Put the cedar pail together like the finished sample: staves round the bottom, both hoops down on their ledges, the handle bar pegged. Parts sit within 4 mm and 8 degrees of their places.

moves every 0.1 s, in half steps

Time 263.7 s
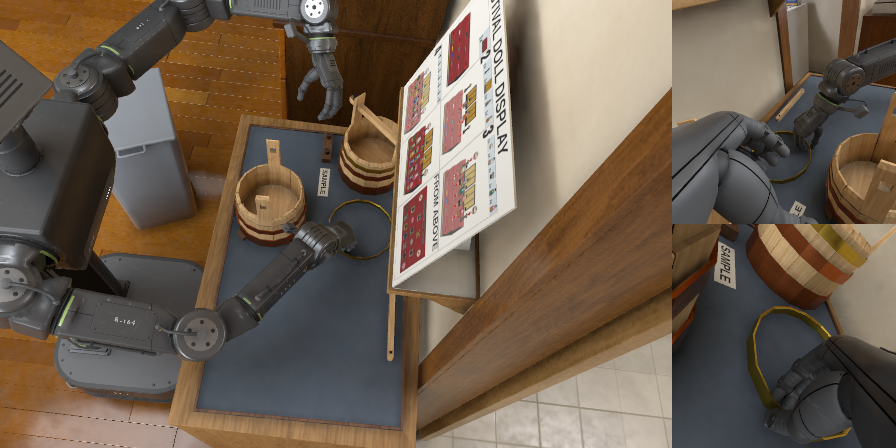C562 R515790388500600500566500575003t513532605i517548605m504546606r489545602l477548592e449738317 L499730445460584464429496570057t512495604i518426605m504426605r489426602l477426592e429706493

Rt500505500i500496500m500495500l500496500
R499498498503500496500t500500499i500495500m500499499
R496490496513500489500t500505498i500499499m500498498l500496500
R495480494523500479500t501512495i500496498m500497498r501498499
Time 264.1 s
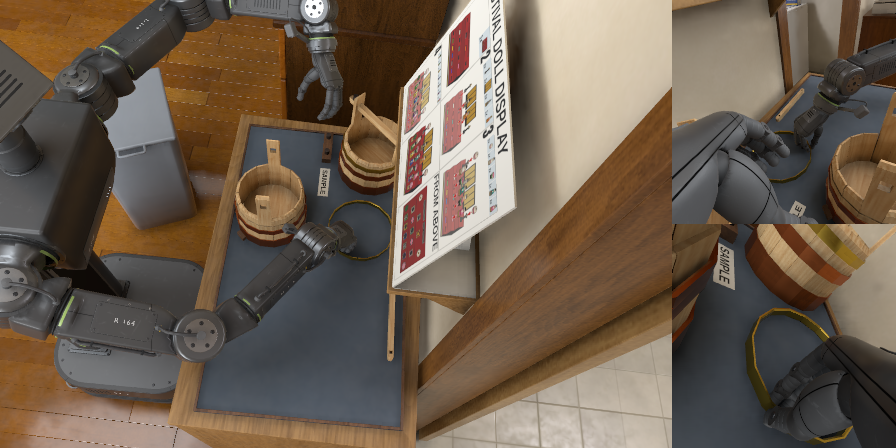C562 R515789388502600502566498575000t513532605i517545606m503544605r489542602l476544592e449738315 L499730445460584464429496570057t512495604i518426605m504426605r489426602l477426592e429706493

R494470492531500473500t502519493i500494497m500496499r501498499
R492462493535500471500t502520492i500492497m500495498l501499500
R492448493531500473500t501518493i499491496
R493438495525500479500i499489496m501494497r500497499
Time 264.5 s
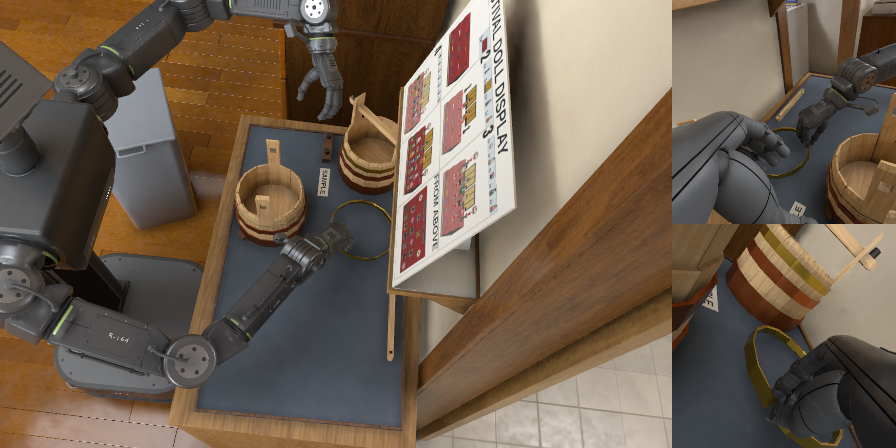C562 R515784388517597519563475573000t514536604i518548606m503544606r490542602l477541592e445743305 L499730445460584464429496570057t512495604i518426605m504426605r489426602l477426592e429706493

R496448496515500486500t500515494i499488495
hold
R497488499
hold
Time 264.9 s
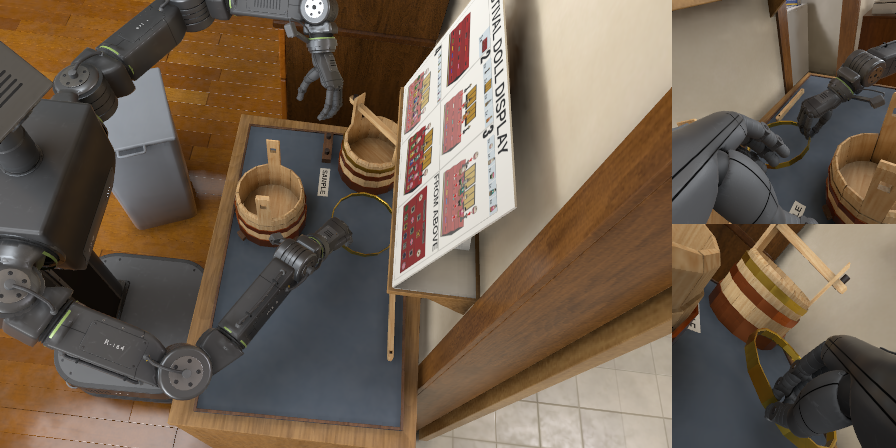C562 R515777388522594525562466571000t514535604i518547606m504544606r489542602l477541592e444743302 L499730445460584464429496570057t512495604i518426605m504426605r489426602l477426592e429706493

hold
hold
hold
R497454499500500496500
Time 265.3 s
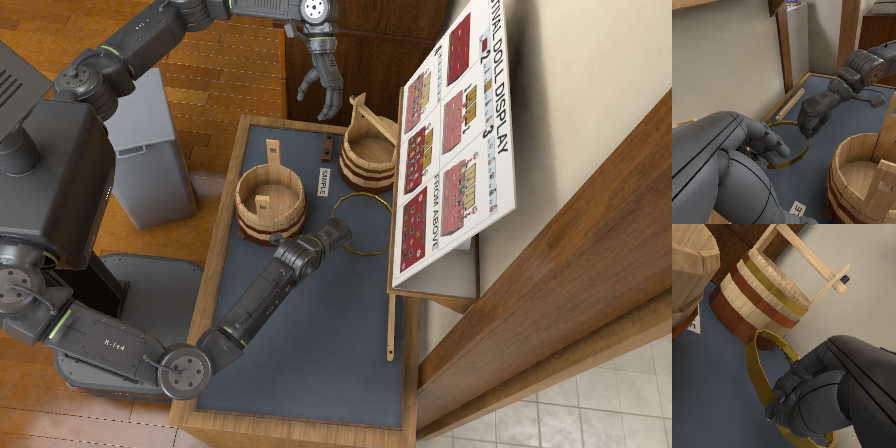C562 R515777388522594525562466571000t514535604i518547606m504544606r489542602l477541592e444743302 L499730445460584464429496570057t512495604i518426605m504426605r489426602l477426592e429706493

R495412498497498490500
R493378499496498487500e516448483
R493368499493500486500e521438487
R489366501493500486500e520434490 L496498497
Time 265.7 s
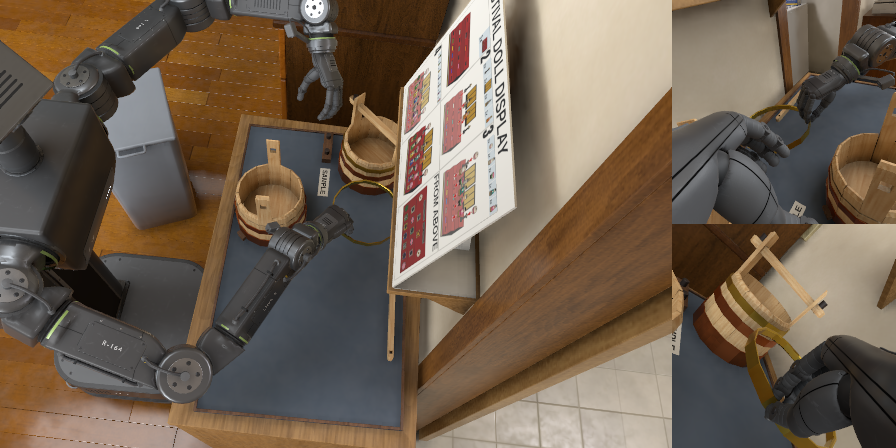C562 R515761388528593523559464572000t514535604i518547606m504544606r489542602l477541592e446736300 L499730445460584464429496570057t512495604i518426605m504426605r489426602l477426592e429706493

R483368502493500486500
R468376503496498488500 L496498497
R448386504498498492500
R425400506497496495500
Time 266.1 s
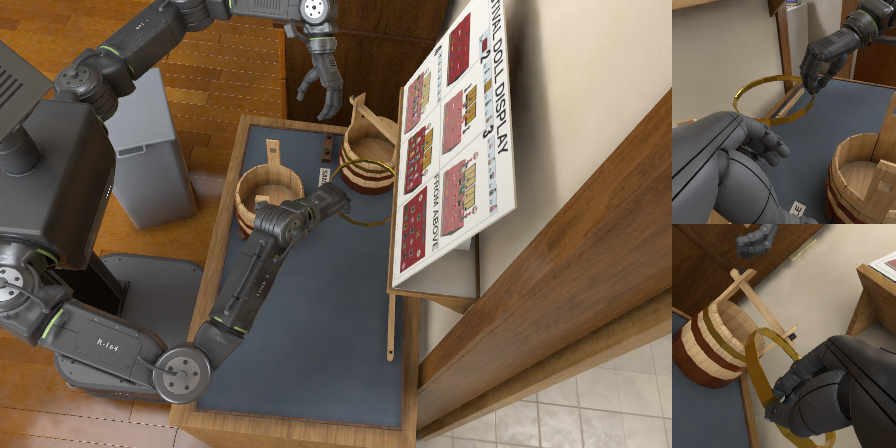C562 R511740389534592521556463574000t514535604i518547606m504544606r489542602l477541592e448727298 L499730445460584464429496570057t512495604i518426605m504426605r489426602l477426592e429706493

R408412508499496498500t498515494r501497498 L496498496
R394428511500494500500 L495498480
R386446512500494500500 L495498462
R378466512500494500500e496484484 L494498447
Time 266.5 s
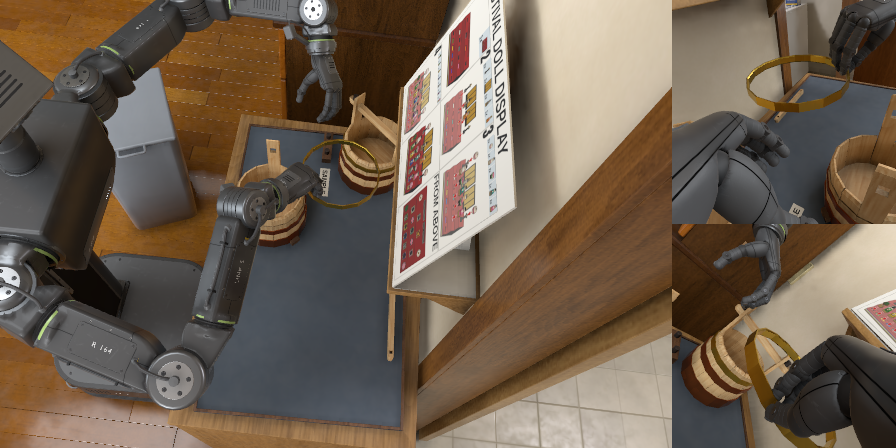C562 R495727391535591521554462575000t514535604i518547606m504544606r490541602l477541592e448721295 L498730443460584464429496570057t512495604i518426605m504426605r489426602l477426592e429706493

R372484512500494500500r500499499 L494498443
R367498515500492500500 L493498441
R367504515501492502500e501486497 L492498444
R371514515501492502500e502464495 L492498444
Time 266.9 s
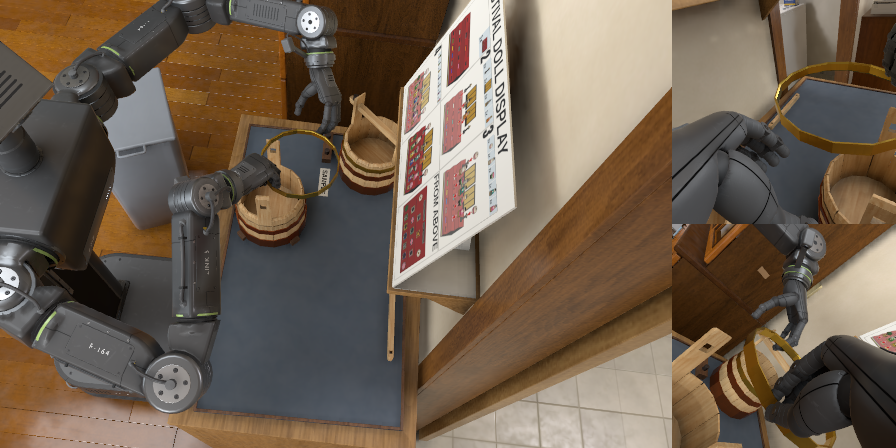C562 R474726393534591522551462577000t514535604i518547606m504544606r489542601l477541592e448720294 L498730433460584464429496570057t512495604i518426605m504426605r489426602l477426592e431706492

R386520512501492502500e502454495 L493498445
R419518507 L495498458
hold
hold
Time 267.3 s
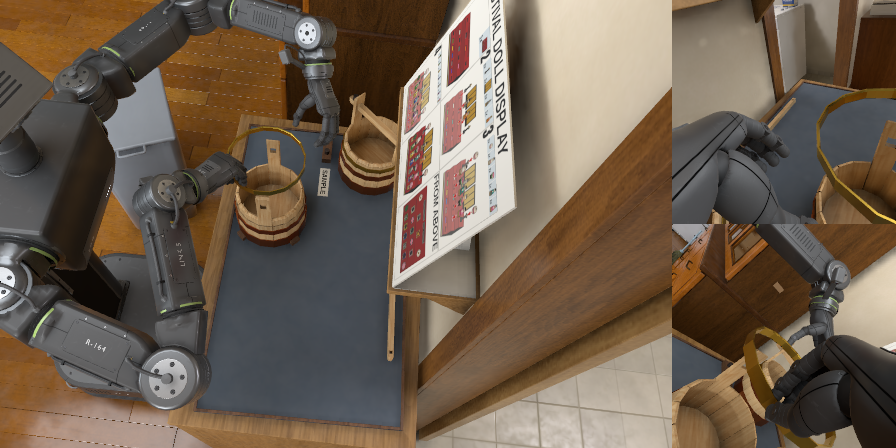C562 R459728395533591524549462578000t514535604i518547605m504544606r489542601l477541592e448714294 L497730426460584464429496570057t512495604i518426605m504426605r489426602l477426592e433706490

hold
hold
hold
L487494493
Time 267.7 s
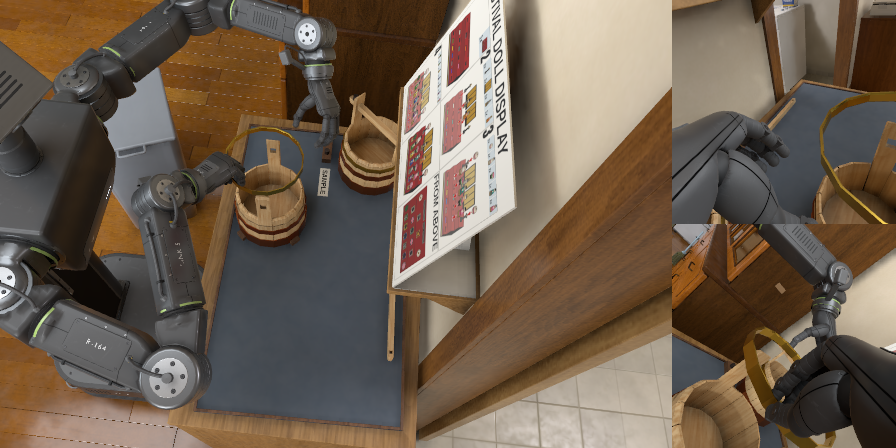C562 R459728395533591524549462579000t514535604i518547605m504544606r489542601l477541592e448714294 L497730426460584464429496570057t512495604i518426605m504426605r489426602l477426592e433706490

L478492487499498498500
L469488482496496497500
L466488481496496497500
L471492483
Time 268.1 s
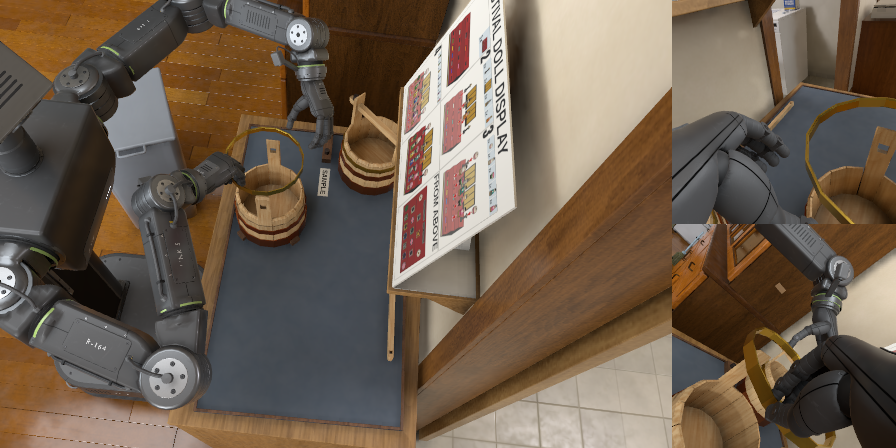C562 R459728395533592524549462579000t514535604i518547605m504544606r489542601l477541592e448714294 L493729424461584462428498569057t512495604i518426605m504426605r489426602l477426592e430706492

Ri499488495m500493496 L479496484
L484498486
R497500499 L487500487
R498506501500502500500e501498502 L493506490
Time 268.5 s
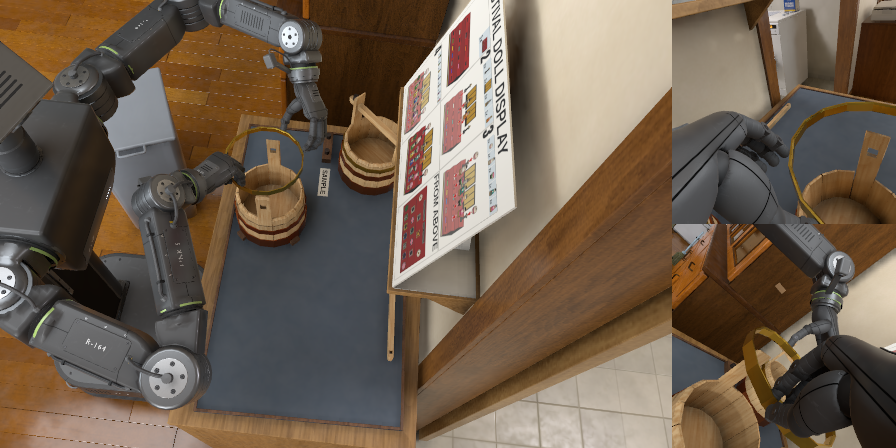C562 R459729395533592524549462579000t514535604i519547605m503544606r489542601l477541592e448714294 L490728422462584462427498569057t512495604i518426605m504426605r489426602l477426592e429706493

R499514503500504500500e501496502 L500514496501502502500e508496494
R502520504501504502500e500492504 L505522497501504502500
R504520504501504502500t498515493r500499500e501494502 L506522499501506502500t502500500
R502516504e501498502 L504516498501504502500
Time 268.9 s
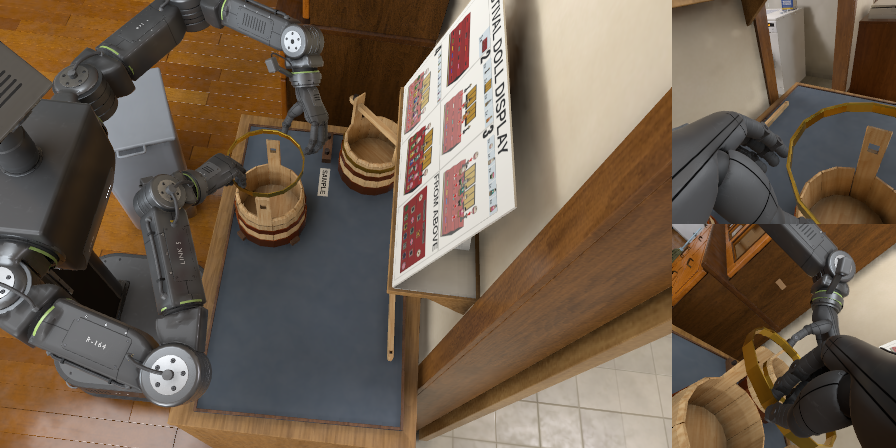C562 R459731396532592523551463578000t514535604i519547605m503544606r489542601l477541592e449713294 L491731422460584462429498570057t511495604i518426605m504426605r489426602l477426592e430706493

Re501500502 Lt503500501i500500501
hold
L496500497
hold
Lt502496500i500501500m500501500
R500500500500502500500 L498502496t501489500i500505500m500503500
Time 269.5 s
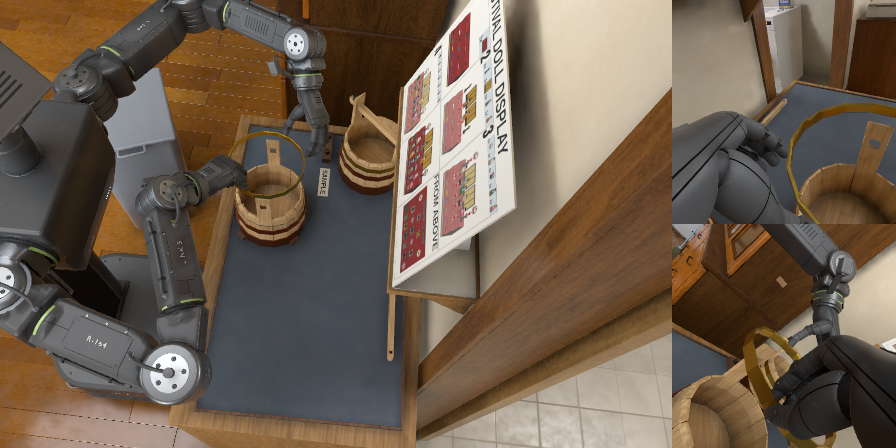C562 R459733396532592523551463577000t513534604i519546605m503543605r489542602l477541592e449713295 L492733422459584463429497571057t512495605i518426606m504426605r489426602l477426592e430706492

R501506502 L503506496500502500500t502482499i500508500m500505500
R503512501500504500500 L503514496i500509500
R503518501 L503518496500504500500t502492499i500506500m500501500
R500524500 L500524496t503501500i500502500m500499500
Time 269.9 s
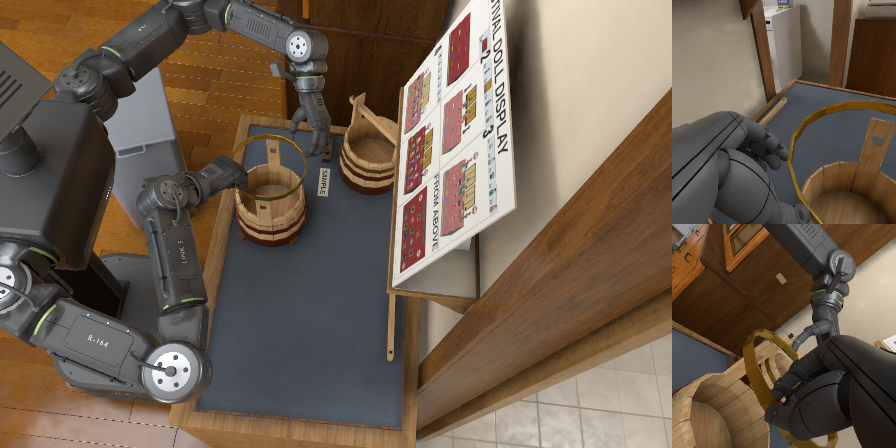C562 R460734396532592522553463576000t513534604i519546605m503543605r489541602l477541592e449714295 L492735422459583463430497571041t510483604i517429606m504431605r489426602l477426592e431707492

R500530500 L498528496t503504500i501501500m500498500
R497538499 L496538496t502505500i501499500m500498500
R499548498 L496548497t502505500m500498500
R499558498 L496558497t502505500i501498500
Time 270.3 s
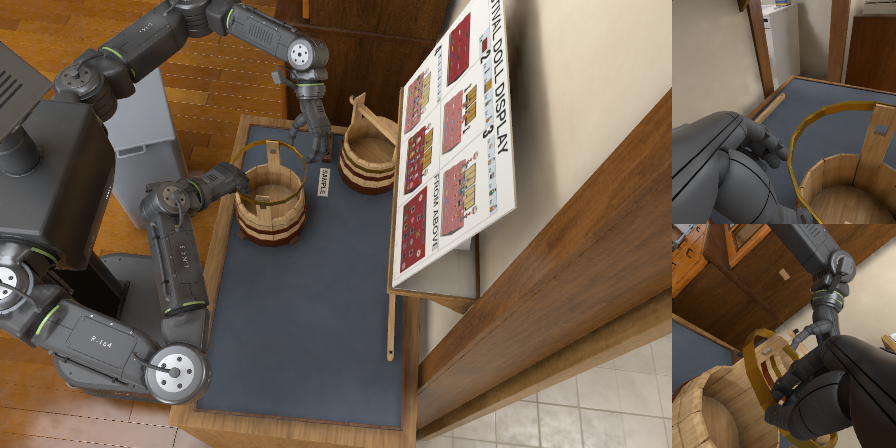C562 R460740396532592522553463576000t513534604i519546605m503543605r489541602l477541592e449719295 L493740421459583464431497572047t511488604i517429606m504428605r489426602l477426592e431709492

R499566498e490544494 L496566497t502504500m500498500
R497570499e488546495 L496570497t501503500
R497570499t498516494i498488495r501499499e488544495 L496572497t501503500
R498558501 L496560497i500499500
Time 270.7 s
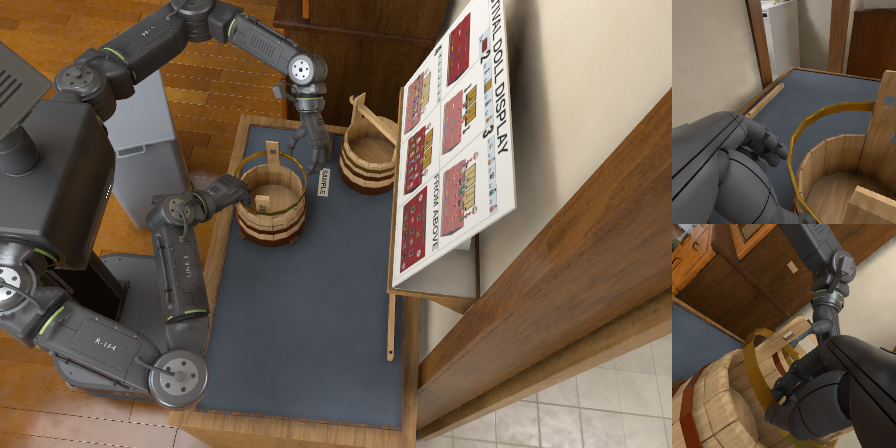C562 R460752396532592522553463576000t513534604i518546605m503543605r490541601l477541592e447726294 L493752421458583464431497572053t512492604i517428606m504427605r489426602l477426592e431713492

R502536504 L496538497
R504514507t499508497i500494497m500497498 L496518497
R504502509t501500500i501500500m501500500r499500500 Li501500500
R504496509i501501500m500501500r499501501l500501500
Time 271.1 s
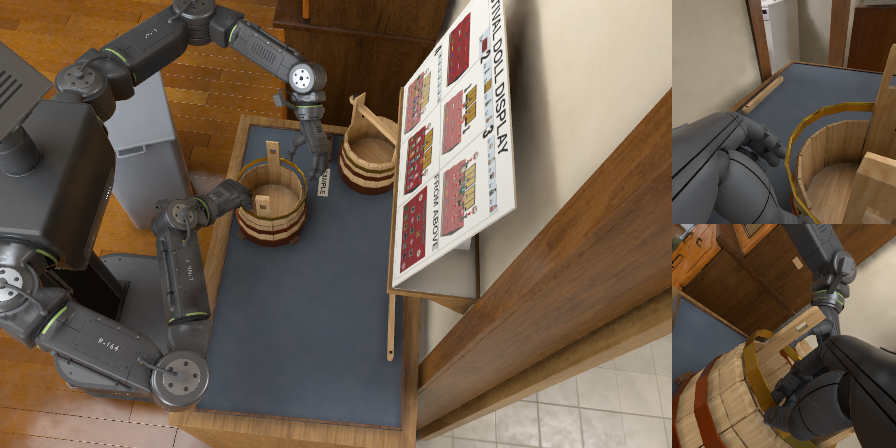C562 R461756397532592522553463576000t514531605i517545605m503543605r490541601l477541592e447729295 L493757421459583464431497572054t511493604i516426606m504427605r489426602l477426592e431715491

R506496508t500501499i501502500m500502500r500502501l500502500 L496502496
R505496506l500501500
R504496504t499504498i500502500m500502500r500502500l500502500
R504496504t498502498i500505500m500506500r500506500l501505500 L496500497
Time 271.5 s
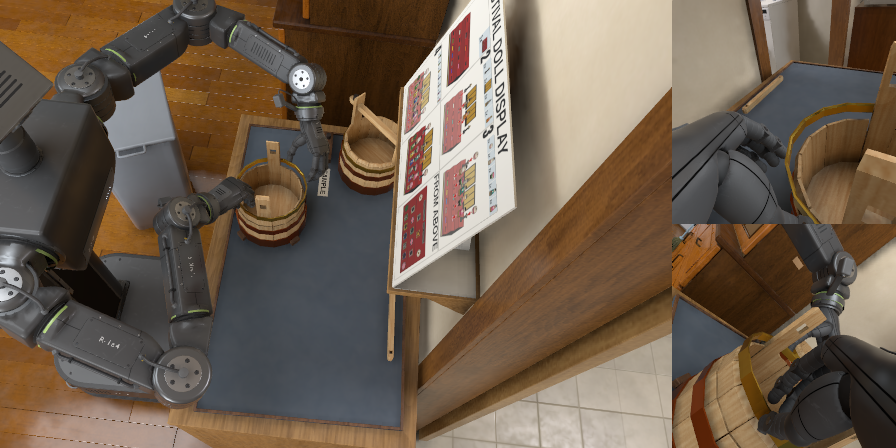C562 R461756399532592522553463576009t515525606i518547605m503545605r490543602l477543592e447729296 L493757421459583464431497572054t510493604i517426605m504426605r489426602l477426592e431715491

R503496505t498497498i500511500m500511500r500511500l500514500
R503496505t497503498i500506501m500507501r500508500l499510500 L496500497
R503496505t497500498i499508500m500509500r500508500l500511500 L496500497
Rr500507501l500507500 L496502497t502501500
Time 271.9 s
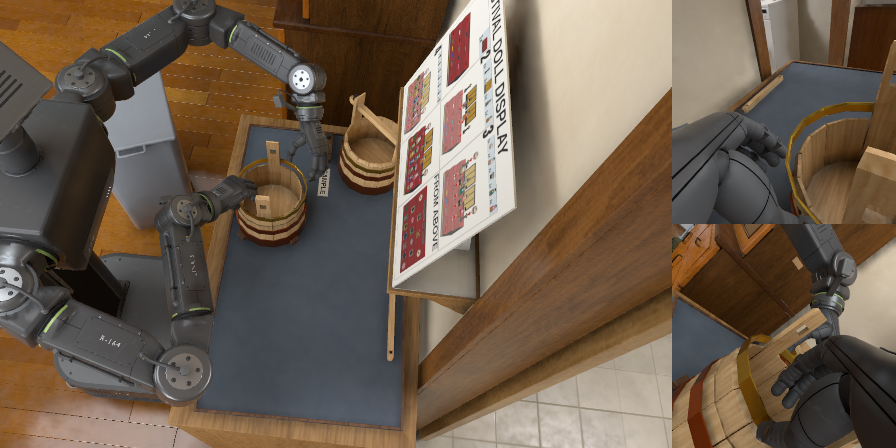C562 R462756399532592522553463576024t513519605i518556605m503554605r490553602l477555592e447729297 L493757421459583464431497572055t511493604i517426605m504427605r489426602l477426592e431715491

Rt498498499i500506500m500507500r500509501l500509500
R500498500t498499499i500503500
Rm500503500
hold
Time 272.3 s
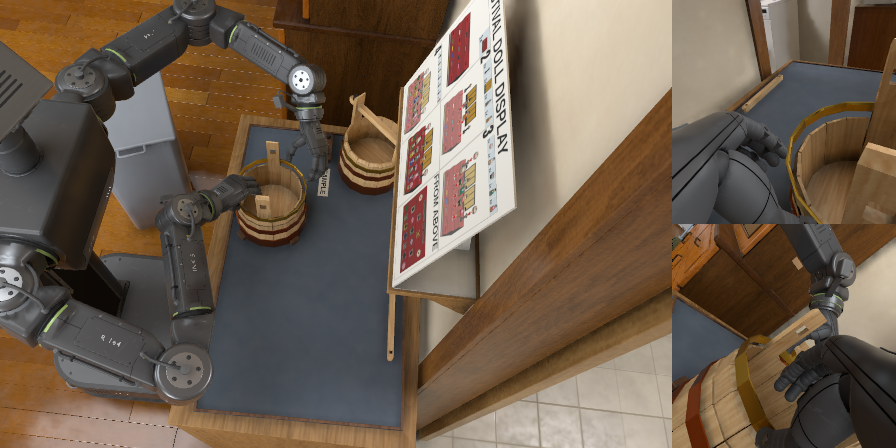C562 R462756400532592522553463576034t512515604i518562605m503562605r490562603l477564592e448729297 L492758421459583464431497572055t512494604i517426606m504426605r489426602l477426592e431715491

Rt499502500
Rt499503500
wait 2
R496504497500496500500t499504500 L494504501500496500500
R496508497500494500500 L491508504500494500500
R496516497 L491516504500494500500
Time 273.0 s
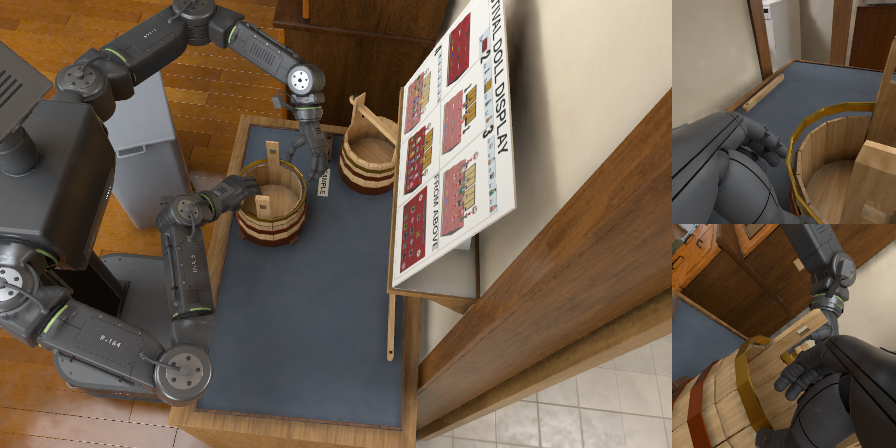C562 R462757400532592522552463577034t512515604i518562605m503562605r490562603l477564592e447729297 L492758422459583463430497571055t512494604i517426606m504426605r489426602l477426592e430715492

R498520496500496500500t500504500 L493522504
R499526498 L496526500
R499526498t500504500 L497526499
R497520499
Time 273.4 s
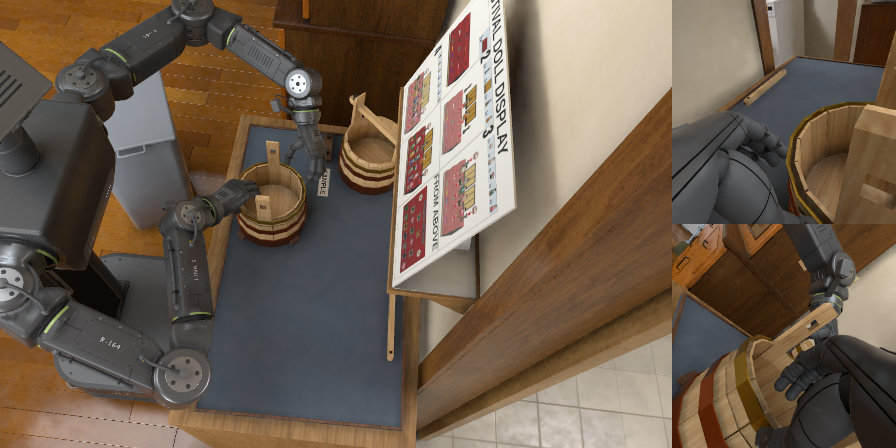C562 R462761400531592523551464578034t512516604i518562605m503562605r490562603l477564592e446732296 L492762422460583462428497570055t512494604i517426606m504426605r489426602l477426592e430717492

L496510497500500500500
Rt500504500 L496502497
hold
hold
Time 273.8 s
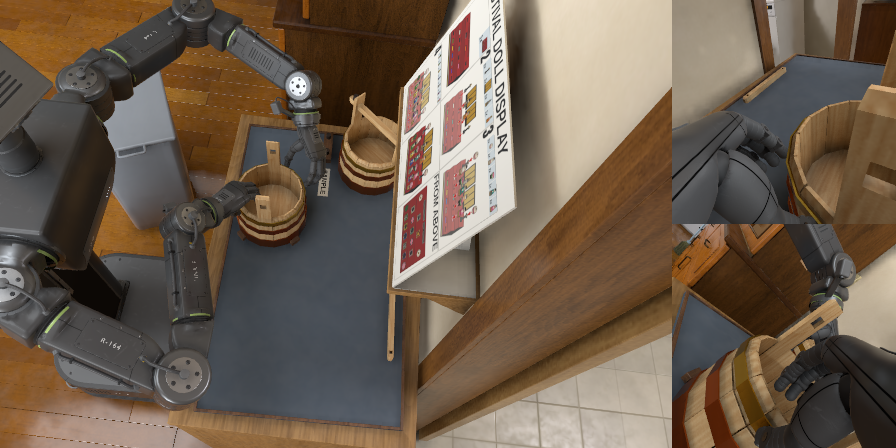C562 R462762400531592523551463578033t513516605i518562605m503562605r490562603l477564592e446733296 L492764422460583462428497570055t512494604i517426606m504426605r489426602l477426592e430717492

hold
R499500498503498501500 L496500500503498501500
R499504498504496503500t499504499 L495500503504496503500
R501508497 L495504503
R499510498t499502499i500503500m500503500r500503500l500503500 L498508501503498501500
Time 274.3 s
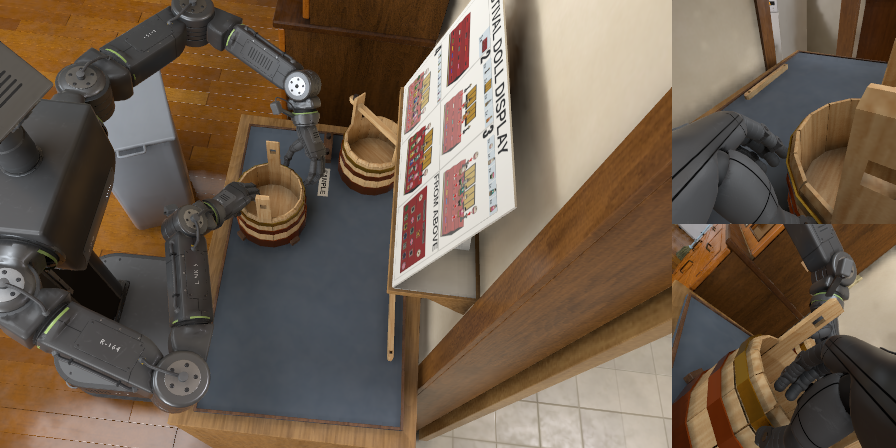C562 R462763400530592524550463578033t513516605i518562605m503562605r490562603l477564592e445733295 L491764423459583463427495568055t512494604i517426606m504426605r489426602l477426592e429717493

R498506496502498499500t499499499i500505500m500505500r500505500l500505500 L502506504t501501500i501499500m500499500r500499500l500498499
R496498496t499498499m500504500 L509502509t501503500i501497500m500497500r500497500l500496499
R496486496t499497500 L520494517t500504500i500496500m500496500r500496500l499495498
R494474496t500497500 L529486526e515492490
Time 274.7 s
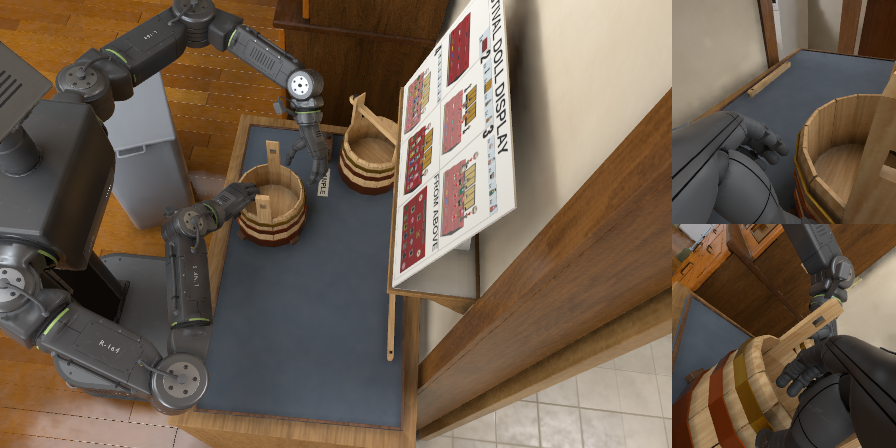C562 R462762399530592525549462579040t512514604i518566605m503566605r490566602l477569592e445734294 L493765425459584463427495568062t513497604i518423606m504423605r489423602l477424591e430717492

R494458496t501498501 L527462540
R492444497 L518438554
R477420498e517442507 L511420562
R462402501 L506418562
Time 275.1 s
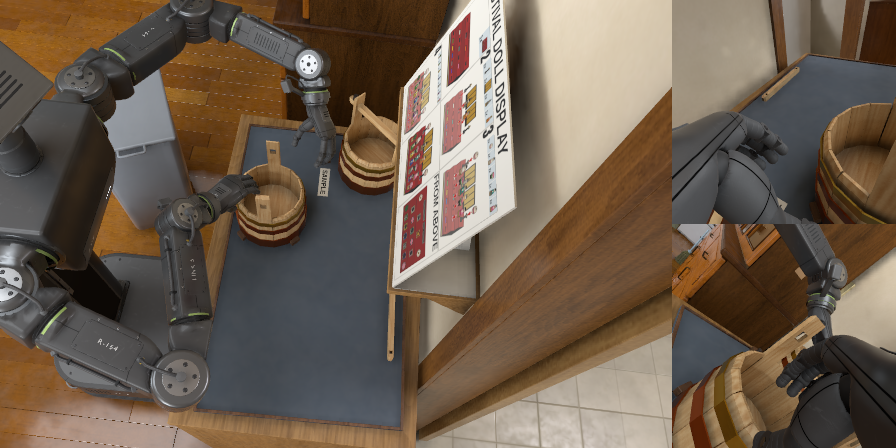C562 R460752399530592525549462578041t513512605i518566605m503566605r490567602l477569592e447728295 L497755434459584463427495568063t512498604i517422606m504422605r489422602l477424591e430714493

R464420500 L504438543
R476454501 L501464524
L499486507
hold
